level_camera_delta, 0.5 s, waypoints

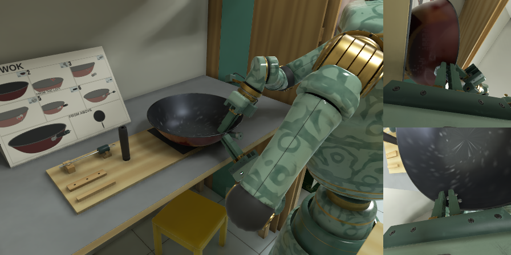R 99 439 751, -51 85 -12, 51 42 75, 9. L 107 462 726, -55 -56 62, 28 -82 -50, 7. Base. Camera 537, 0 50 87, 100 -1 0

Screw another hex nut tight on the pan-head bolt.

R500500500500500500498 L500500500496496504515 B500500500
